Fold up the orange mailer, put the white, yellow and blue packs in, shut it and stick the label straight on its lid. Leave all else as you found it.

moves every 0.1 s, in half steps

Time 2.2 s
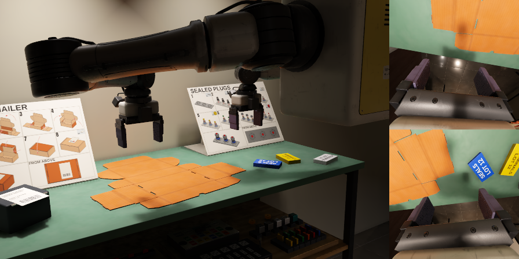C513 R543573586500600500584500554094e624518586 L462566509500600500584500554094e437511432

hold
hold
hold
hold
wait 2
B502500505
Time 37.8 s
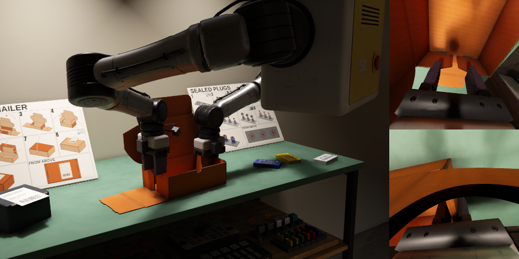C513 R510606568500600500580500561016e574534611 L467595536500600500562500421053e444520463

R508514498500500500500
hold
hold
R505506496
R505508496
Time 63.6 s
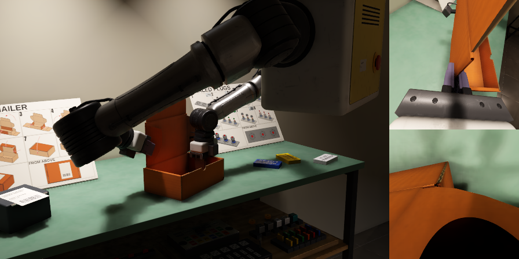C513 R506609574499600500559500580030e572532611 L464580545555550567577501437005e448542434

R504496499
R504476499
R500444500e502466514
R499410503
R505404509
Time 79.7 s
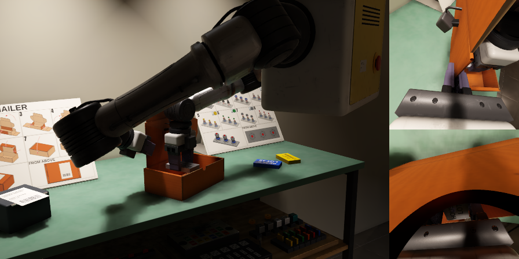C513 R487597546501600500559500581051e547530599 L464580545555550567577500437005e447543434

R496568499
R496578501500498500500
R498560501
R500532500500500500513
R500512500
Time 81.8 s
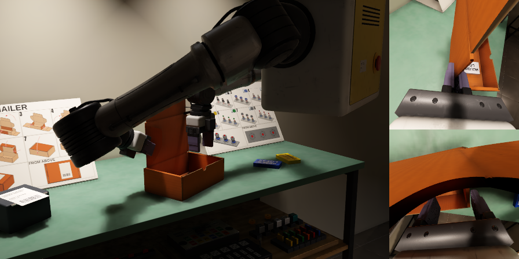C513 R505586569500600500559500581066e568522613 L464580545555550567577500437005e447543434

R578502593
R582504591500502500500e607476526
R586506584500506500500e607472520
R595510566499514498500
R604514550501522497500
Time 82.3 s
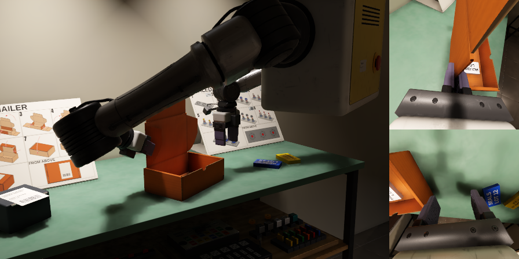C513 R529588590500600500564500577066e598516620 L464580545555550567577500437005e448543434

R613518537502528499500
R615518532500532500500
R615518532500532500500
R614520535500532500500
R613520533500532500500
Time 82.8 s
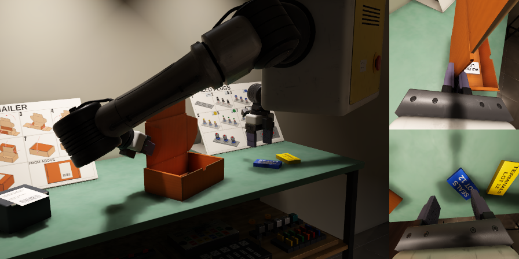C513 R560593599500600500584500555066e629511616 L464580545555550567577500437005e448543434

R615518532499532498500
R615518532500530500500
R609518532500530500500
R586514525500524500500
R557508515500516500500
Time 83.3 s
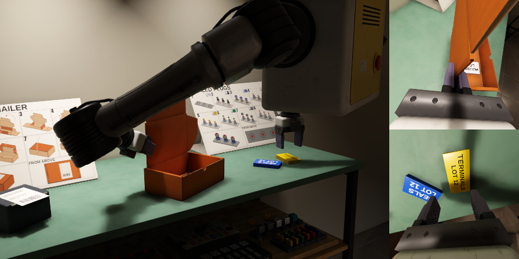C513 R587597607500600500595500532066e651501606 L465580545555550567577500437005e448543434

R528504508
hold
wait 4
R498500501
hold
hold
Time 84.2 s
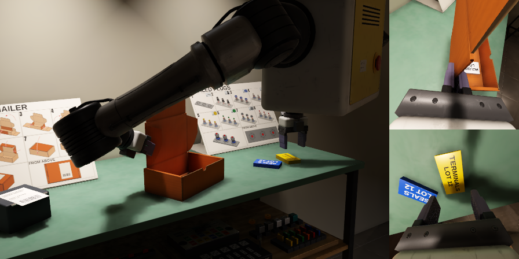C513 R589597607500600500595500531066e653500604 L464580545555550567577500437005e448543434

hold
R497510509
R492524521
R491538530501502497500
R490548533502502499497
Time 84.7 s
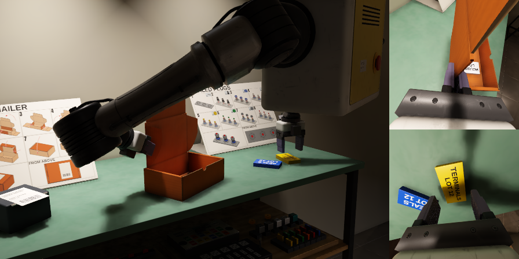C513 R588602611500600500595500530066e649503606 L464580545555550567577500437005e448543434

R493548523
R498540513500500500500
R499528504
R499518503500500500497
R499508503500500500497
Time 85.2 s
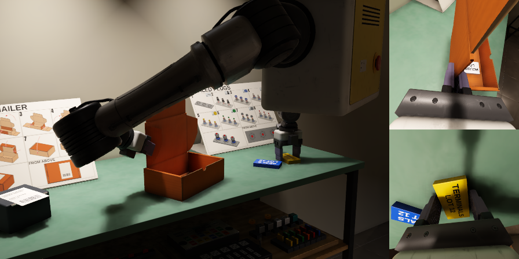C513 R586612615500600500596500530060e644508609 L464580545555550567577500437005e448543434

R501502502500500500497
R500500500500500500497
R500500500500500500497
R500500500500500500497
R500500500500500500497
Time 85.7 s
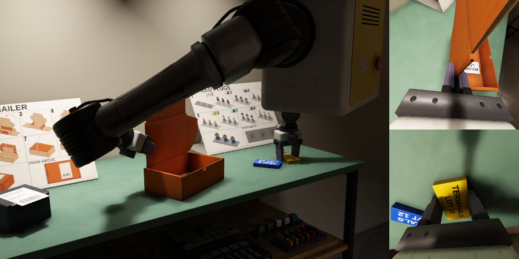C513 R586612615500600500596500530052e644508609 L464580545555550567577500437005e448543434

R500500500500500500497
R500500500500500500497
hold
R500500500500500500497
hold
R500496500500500500497
R500478500
R499456498
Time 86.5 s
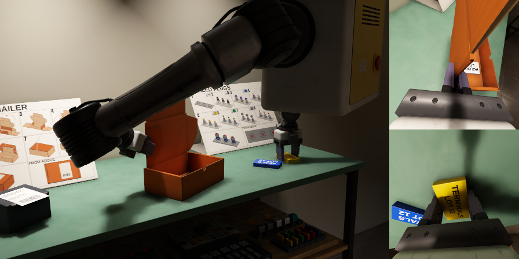C513 R586610615500600500595500530051e645507609 L464580545555550567577500437005e448543434

R492432496500498500500
R478416490500494500500
R447432479500484500500
R416460466500476500500
R394480456500472500500e428532538
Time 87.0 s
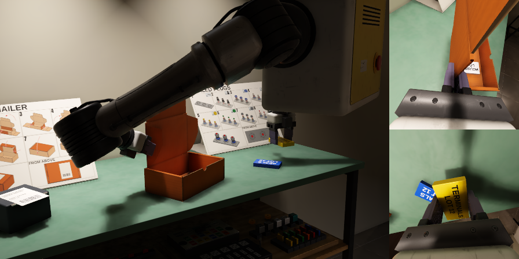C513 R579594612500600500593500537051e645504609 L465580545555550567577500437005e448543434

R389486454500470500500e412530541
R389488454500468500500e401530538
R389490454499468498500
R386490453500470500500
R388488452498470501500
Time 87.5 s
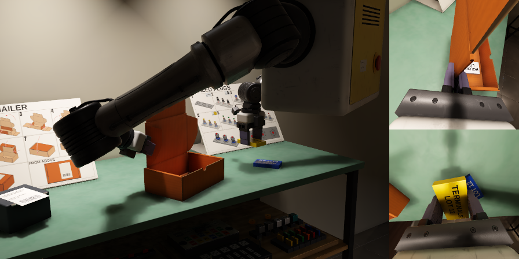C513 R546590598501600501577499564051e618513618 L464580545555550567577500437005e448543434

R390488453498470501500
R390490451500470500500
R395492441501476502500e381518496
R403496433501484502500e382518487
R410498424500492500500e389520481
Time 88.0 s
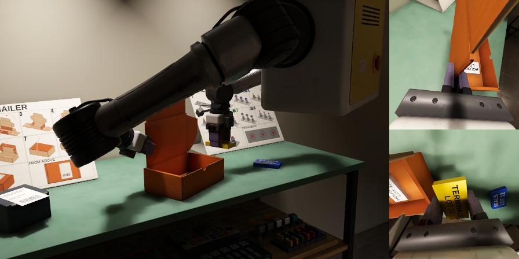C513 R518588583500600501560499580051e587519619 L464580545555550567577500437005e448543434

R416502416e390522472
R422510414e394522465
R431520421e407528460
R452526442
R472526465
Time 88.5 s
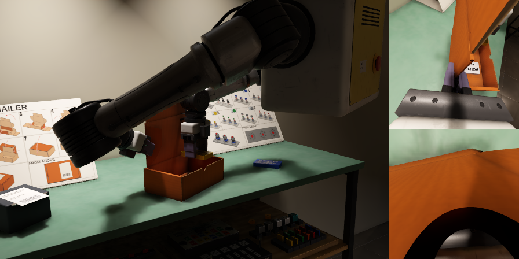C513 R498592563501600500559499581051e562526610 L464580545555550567577500437005e447543434

R489518487
hold
R501500502
hold
hold
hold
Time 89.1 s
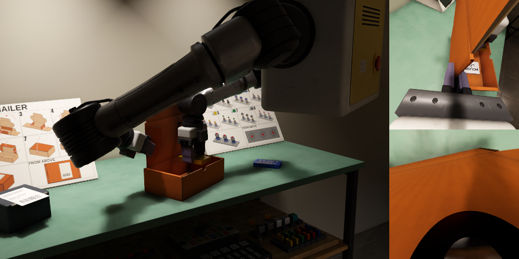C513 R497594561500600500559500581051e560527608 L464580545555550567577500437005e447543434

R501524502500500500490
R501550504500500500490
R501572504500500500490
R501576504
R501558502
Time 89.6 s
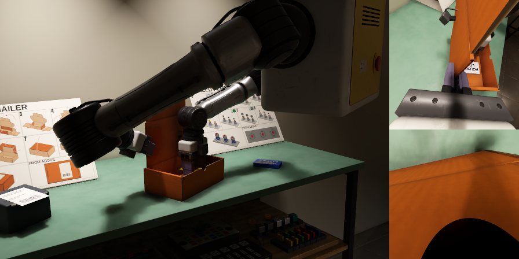C513 R497607562501600500559499581050e560534605 L464580545555550567577500437005e447543434

R500532500500498500513e496510493
R500512500
hold
hold
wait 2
R501498502
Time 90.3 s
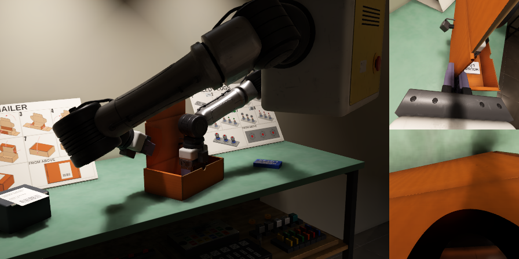C513 R497611562500600500558500581063e560536604 L464580545555551567577500437005e447543434

R501480502
R500456500
R498422501
R499400503
R508408512e512448525
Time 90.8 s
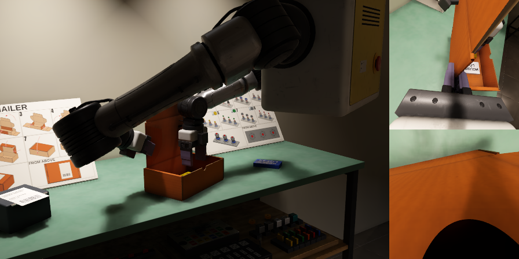C513 R497594562500600500558500581063e561529608 L464580545555550567577500437005e447543434

R523430526e528454527
R548460552e559466534
R568484575e590474538
R581498588e606478535
R583502589e610480528
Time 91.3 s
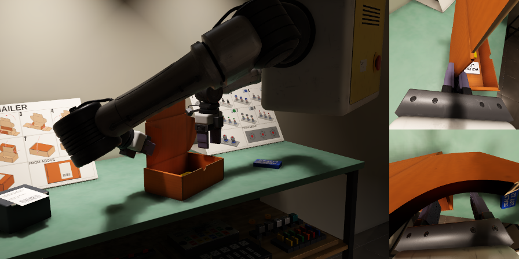C513 R511586577500600500558500581063e579520617 L464580545555550567577500437005e447542434

R590508578500498500500e612480521
R597512561500494500500
R608518541500490500500
R615524526500488500500
R619526518500488500500
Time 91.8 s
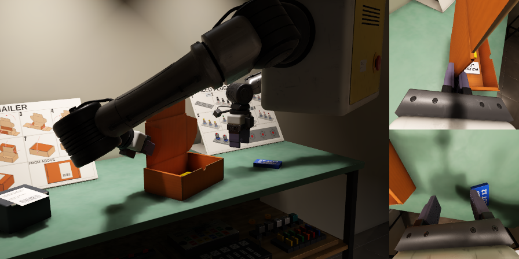C513 R541591592500600500552500585063e609515619 L464580545555550567577500437005e448543434

R619526516500486500500
R619526516502486499500
R614526516501488497500
R588520512499490498500
R559512508500492500500
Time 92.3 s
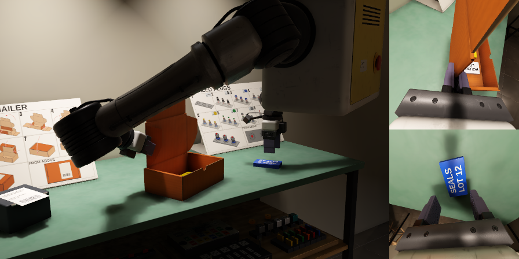C513 R569597596500600500542499591063e636510613 L465580545555550567577500437005e448542434

R527506504
R509502501
hold
hold
R489510504
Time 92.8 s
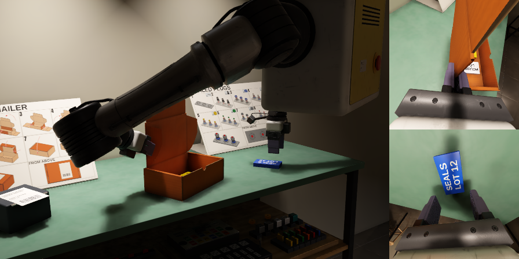C513 R571597596500600501541499591063e639508612 L464580545555550567577500437005e448543434

R480524509498500501497
R473538513
R473548513
R480548509500498500500e459524511
R489540504500498500497e469516508
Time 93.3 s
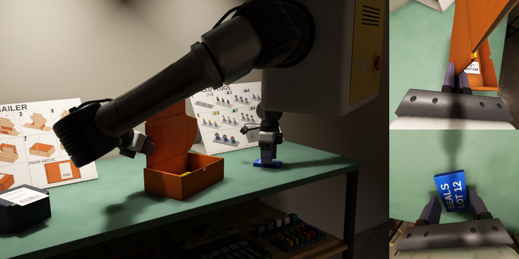C513 R565608599500600500540500591057e630514615 L464580545555550567577500437005e448543434

R495526504
R499518503500500500497
R500510500
R499502498500500500497
hold
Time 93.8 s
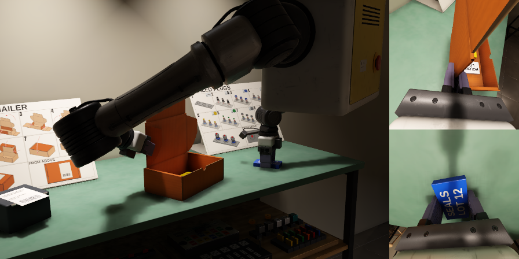C513 R564612599500600500540500591051e627516615 L464580545555550567577500437005e448542434

R500500500500500500497
hold
R500500500500500500497
hold
R500496500500500500497
R500480500
R498458501
R492432501500502500500
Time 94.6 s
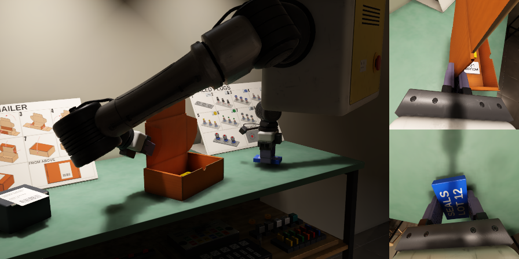C513 R564607599500600500540500591051e629514615 L464580545555550567577500437005e448542434

R480416498
R452428488500506500500
R420452480500512500500
R395472473500514500500e405518524
R388480471500514500500e392516522
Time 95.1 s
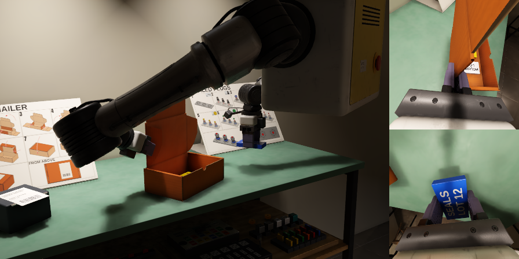C513 R549592595500600500547500588051e620513618 L464580545555550567577500437005e448543434

R386482472500516500500
R389482468500516500500
R392484459500512500500
R399488448500510500500
R411496432
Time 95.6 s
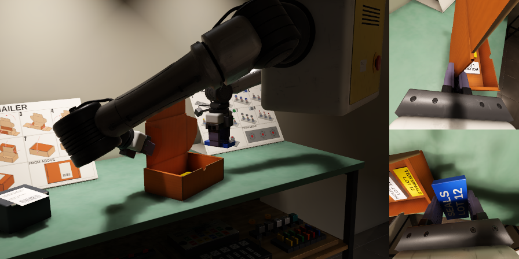C513 R520587585501600500558500581051e590518619 L464580545555550567577500437005e448542434

R419500419e394520477
R422502414e394516471
R423502411e396518464
R429510416e404522457
R436518424
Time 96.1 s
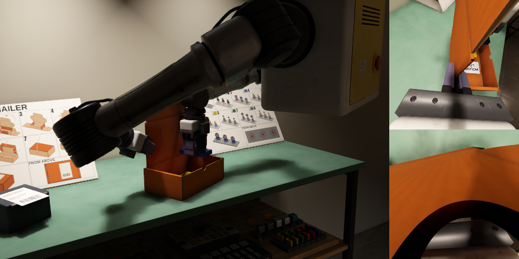C513 R497589561501600500559500581051e562524610 L464580545555550567577500437005e448543434

R455524445
R474526466
R489516487
hold
hold
R501500502
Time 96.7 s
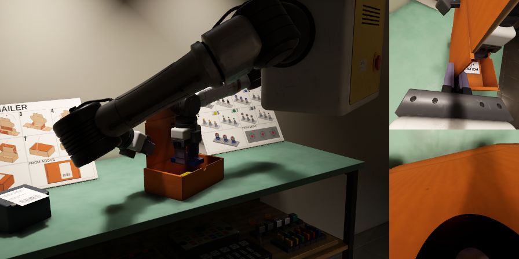C513 R492593554501600500559500581051e553528604 L464580545555550567577500437005e448542434

hold
hold
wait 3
R500520500500500500490
R500540500500500500490
R499556498500500500490
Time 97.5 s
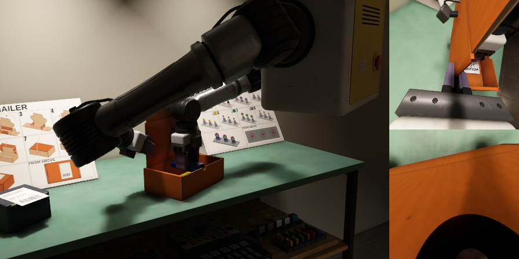C513 R492599554501600500558500581051e554530603 L464580545555550567577500437005e448542434

R497560499
R500546500
R500526500501502502513
R501510502
R500502500500500500500
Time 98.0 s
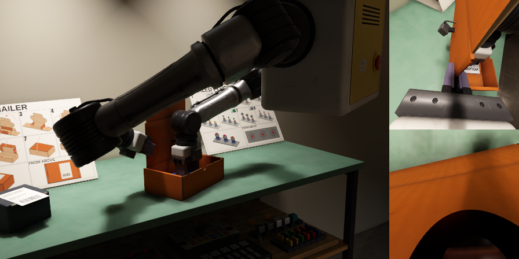C513 R491607554500600500559500581050e554536601 L464580545555550567577500437005e448542434

hold
hold
R500500500
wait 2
R500498500e497492503
R500480500
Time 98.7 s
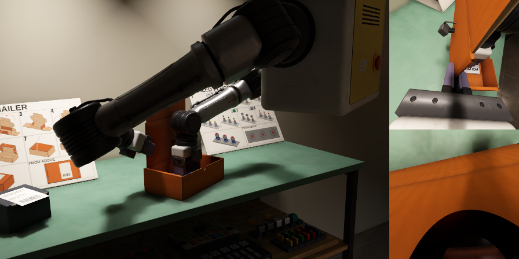C513 R492607554500600500559500581063e553535601 L464580545555551567577500437005e448543434

R498456501
R499426503498500501500
R504410507496496501497
R519420519490484507500
R534450533481470512500
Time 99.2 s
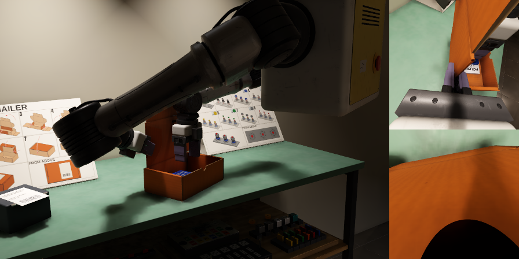C513 R493589556498600496555504584063e557526607 L464580545555550567577500437005e448543434

R551478547471458516500e600480550
R559494554466450519500e615486545
R561500558465448522500e619490535
R560502556466448524500
R555502554469448527500
